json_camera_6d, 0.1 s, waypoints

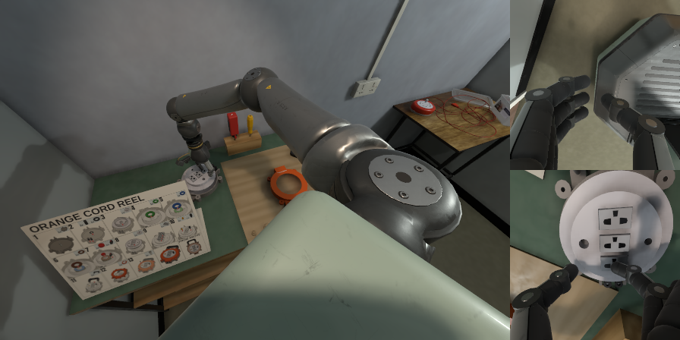R -220 2 824, 4 65 76, -77 -46 44, 40, tips 0 -31 145, 23 102 129, 0 28 146, -23 100 132. L -248 864 723, 0 61 79, 69 -57 44, 13, tips 0 17 145, 23 -15 147, 0 -15 147, -23 -15 147. Base. Head -46 52. Camera 1538, 0 -62 -79
{"right": {"position": [-0.220, 0.002, 0.824], "rotation": [-0.637, 0.604, -0.480, -0.770, -0.462, 0.440], "gripper": 0.040, "thumb": [0.000, -0.031, 0.145], "index": [0.023, 0.102, 0.129], "middle": [0.000, 0.028, 0.146], "ring": [-0.023, 0.100, 0.132]}, "left": {"position": [-0.248, 0.864, 0.723], "rotation": [-0.722, -0.548, 0.423, 0.692, -0.571, 0.441], "gripper": 0.013, "thumb": [0.000, 0.017, 0.145], "index": [0.023, -0.015, 0.147], "middle": [0.000, -0.015, 0.147], "ring": [-0.023, -0.015, 0.147]}, "base": [0.000, 0.000, 0.000], "head": [-0.798, 0.902]}

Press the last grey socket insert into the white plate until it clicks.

{"right": {"position": [-0.219, 0.012, 0.835], "rotation": [-0.636, 0.604, -0.480, -0.770, -0.462, 0.439], "gripper": 0.043, "thumb": [0.000, -0.031, 0.145], "index": [0.023, 0.102, 0.129], "middle": [0.000, 0.029, 0.147], "ring": [-0.023, 0.103, 0.129]}, "left": {"position": [-0.248, 0.864, 0.723], "rotation": [-0.717, -0.548, 0.432, 0.697, -0.562, 0.445], "gripper": 0.014, "thumb": [0.000, 0.017, 0.145], "index": [0.023, -0.015, 0.147], "middle": [0.000, -0.015, 0.147], "ring": [-0.023, -0.015, 0.147]}, "base": [0.000, 0.000, 0.000], "head": [-0.786, 0.902]}
